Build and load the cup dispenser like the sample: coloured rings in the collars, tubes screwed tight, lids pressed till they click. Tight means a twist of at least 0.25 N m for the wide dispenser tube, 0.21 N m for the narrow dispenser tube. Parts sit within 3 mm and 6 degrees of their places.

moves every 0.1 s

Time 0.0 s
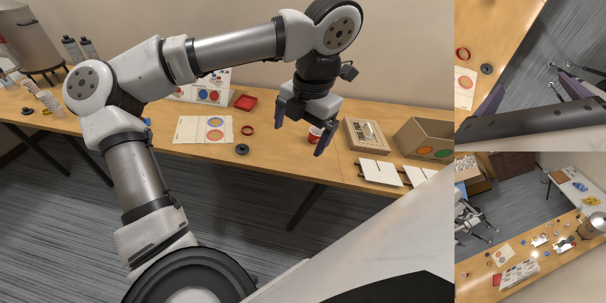C548 R546576327510599502557496418110e452540316

hold
R500498500
R500493500e500493500
R500487500e500486500
R500481500e500481500
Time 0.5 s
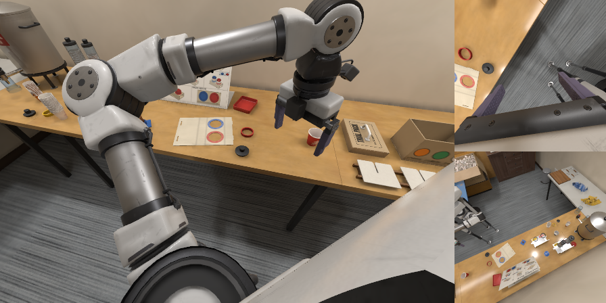C548 R546575327510599502557496418110e452541316

R500476500e501478500
R500474500e501476499
R500477500e500478500
R500478500e500479500
R500479500e500479500
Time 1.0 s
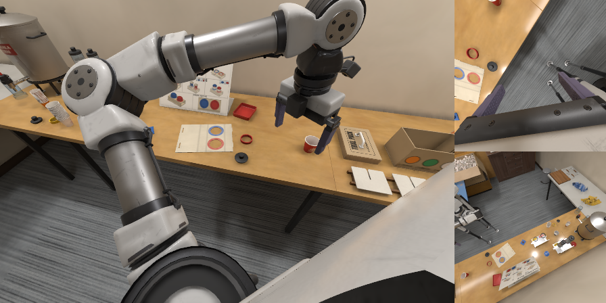C548 R546574327510599502557496418110e453541316

R500479500e500479500
R500480500e500479500
R500480500e500479500
R500480500e500479500
R500479500e500479500
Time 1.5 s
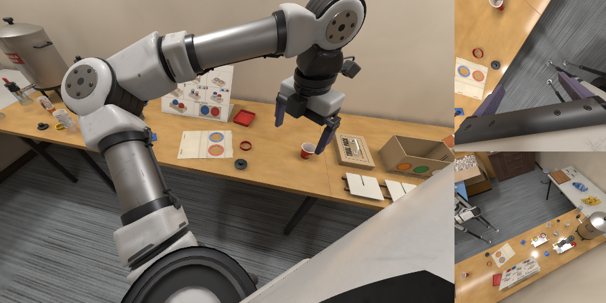C548 R546574327510599502557496418110e453541316

R500480500e500480500
R500481500e500480500
R500483500e499481501
R500487500e499484501
hold
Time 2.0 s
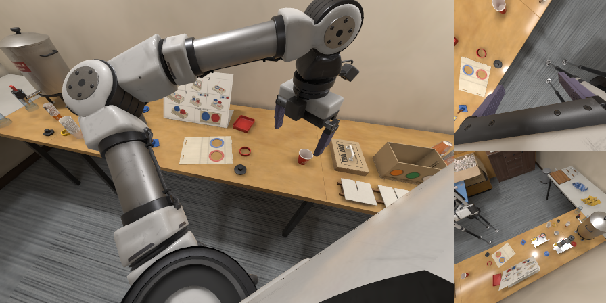C548 R546576327510599502557496418110e452541316

R500499500
hold
hold
hold
hold
R500501503500499500500
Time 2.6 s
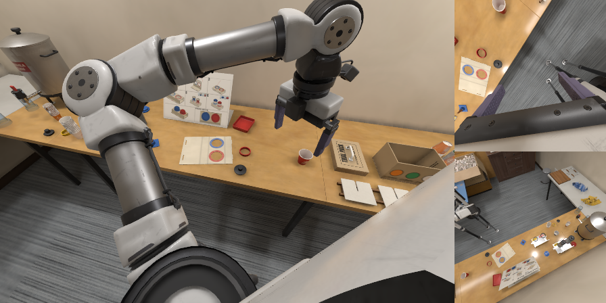C548 R546576327510599502557496418110e452540316

R501505511501496498500
R502512524503493496500e496511504
R501519538504489495500e495518506
R500528550505484494500e493524507
R496536560507481493500e492530507
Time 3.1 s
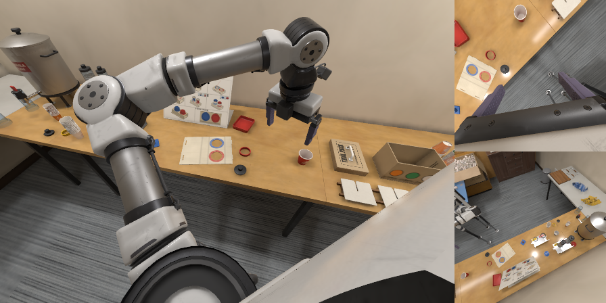C548 R546586346517598511572496431110e450548318

R492544567509479492500e490535506
R487552572510478493500e489539505
R483559571511479494500e492542505
R479565567512480495500e492545503
R477568560512482496500e492543500
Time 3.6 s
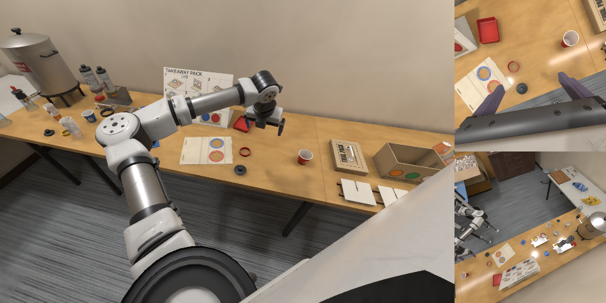C548 R538617383519591536592496462110e446569321

R476569550512485497500
R477566540512488498500
R480561531511491499500e496540495
R484554521509493500500
R488546513507496500500
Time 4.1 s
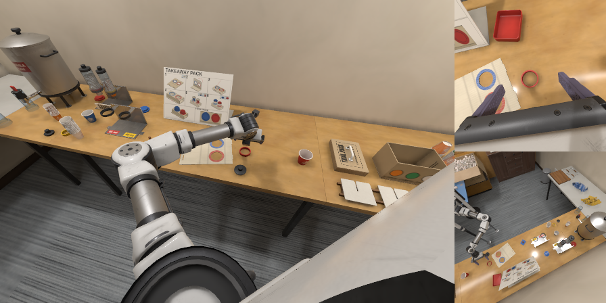C548 R528649400513583554598499479110e444590320

R492535508505498500500
R495523505504499500500
R498511502
hold
hold
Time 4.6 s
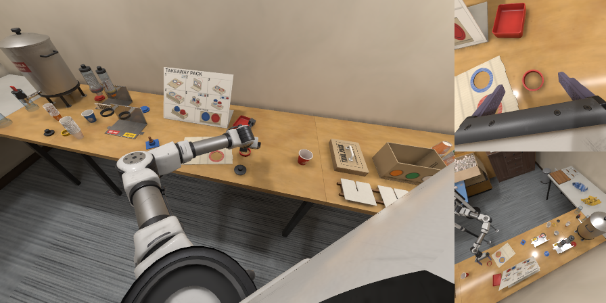C548 R526658402512580558598500480110e444597318

R501508503500499500468
R502518507
R502527510
R503530512
R502527510
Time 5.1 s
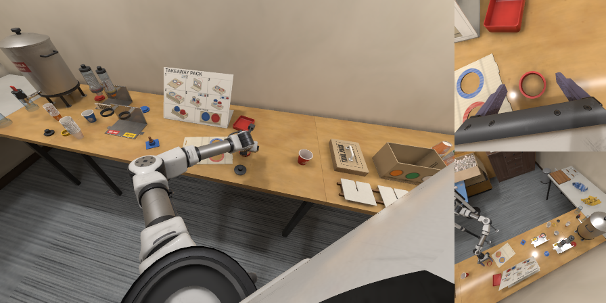C548 R527670407512581558598500481094e448602319

R501519508
R501509504e504501502
hold
hold
R500500500
hold
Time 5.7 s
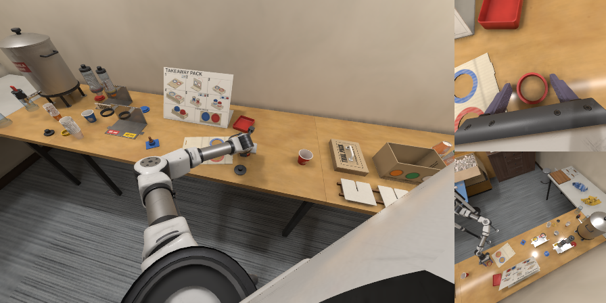C548 R527673408512580558598500481078e450604320

R500500500500500500478
hold
hold
hold
hold
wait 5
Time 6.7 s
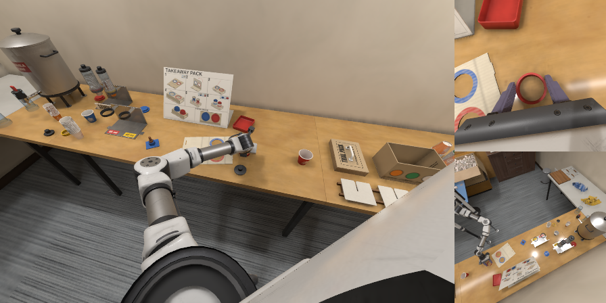C548 R527673408512580558598500481059e450604320

R500491500
R499481500
R494470498
R488461497
R480452495
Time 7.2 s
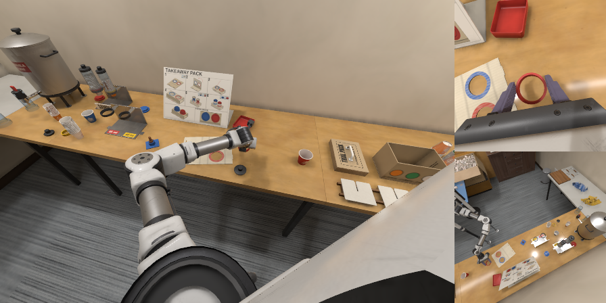C548 R525661407512580559598500481059e446598319

R475448493
R472447492
R472449493e476466485
R474455493e481472486
R479463494e486479488
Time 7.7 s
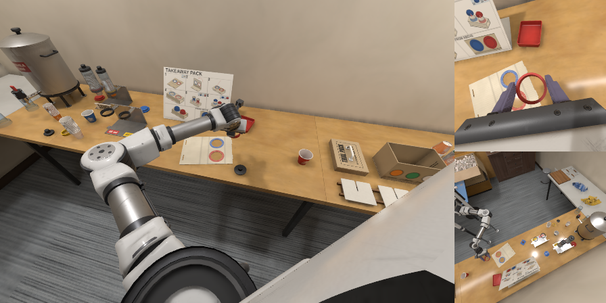C548 R511634404512580559598500481059e433583312

R484475496
R490484498
R495492499
hold
R500500500
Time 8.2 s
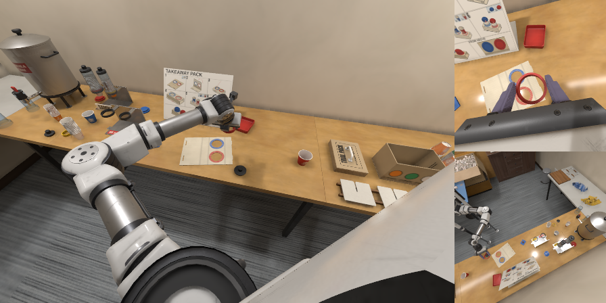C548 R506627402512580558598500481059e430579309

hold
hold
B501501500
B503504499
B505507499
B507509499
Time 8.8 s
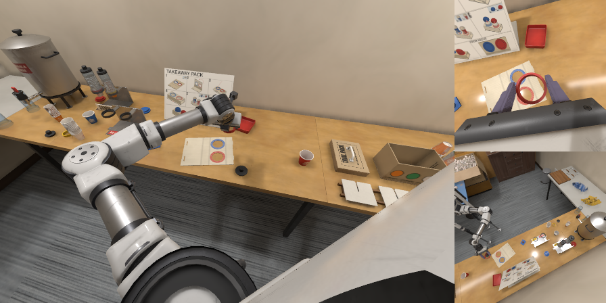C548 R506627402512580558598500481059e430579309

B509512498
B511515497
B513517497
B515520497
B517522497
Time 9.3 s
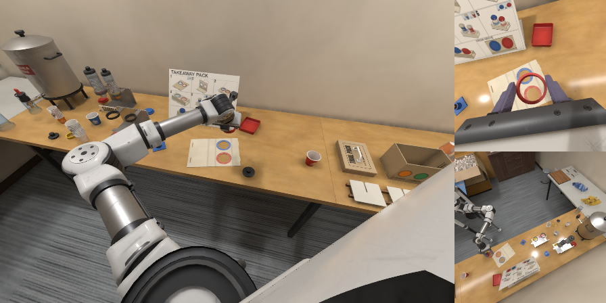C548 R506627402512580558598500481059e431579308

B519524496
B521526496
B522529495
B523531495
B525533494
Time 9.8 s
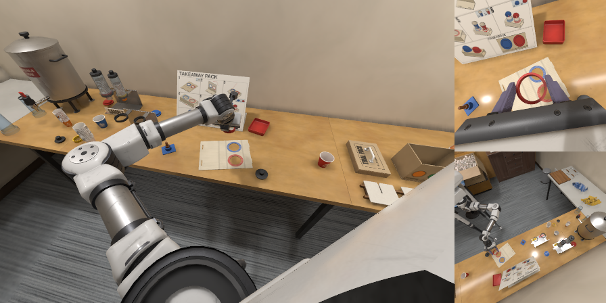C548 R506627402512580558598500481059e432579308

B527535494
B528537494
B529538494
B530539494
B532541494
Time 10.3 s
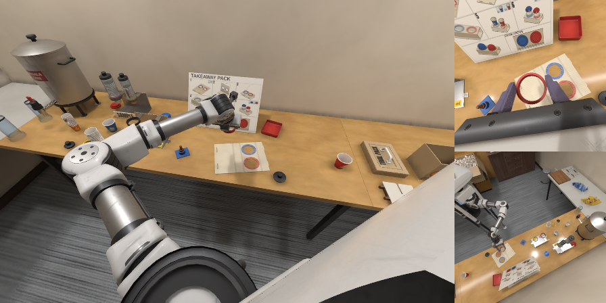C548 R506627402512580558598500481059e432579308

B533542493
B533543493
B533544493
B534545493
B535545492
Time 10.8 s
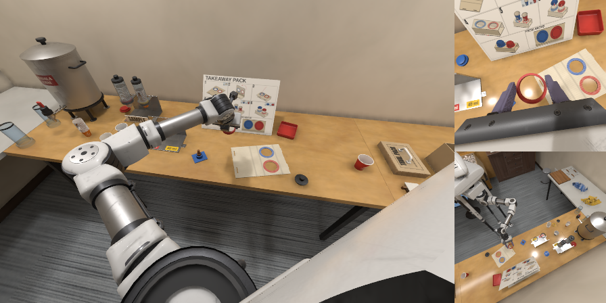C548 R506627402512580558598500481059e432579308

B535545492
B535546492
R500500500 B535546493
B536546493
B535545493
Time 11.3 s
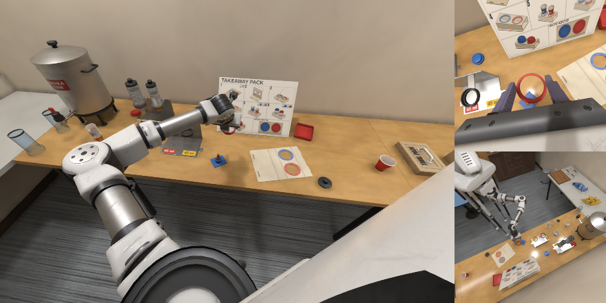C548 R506627402512580558598500481059e433579308

B535545492
B534545493
B534544493
B533543493
B532542493
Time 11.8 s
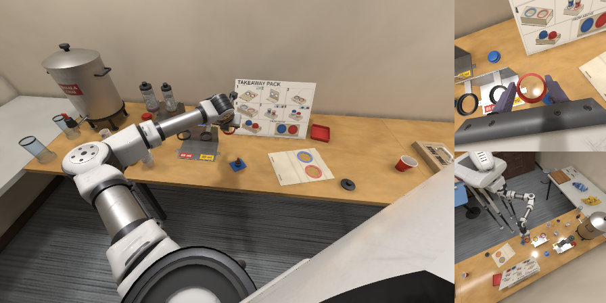C548 R506627402512580558598500481059e432579308

B531541493
B531539493
B530538494
B528537494
B526535495
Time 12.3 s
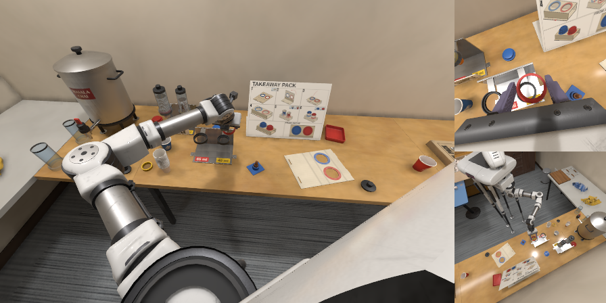C548 R506627402512580558598500481059e432579308

B525533495
B524531495
B522529495
B520526496
B518524496
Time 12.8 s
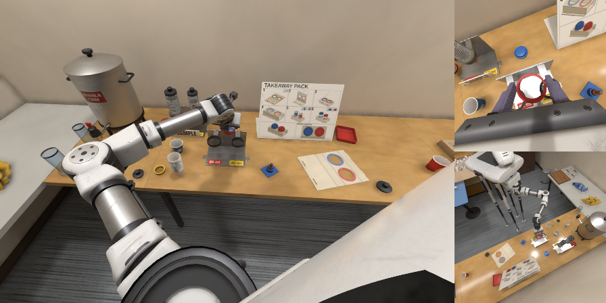C548 R506627402512580558598500481059e431579308

B517522496
B515520497
B513517497
B511514497
B509512498
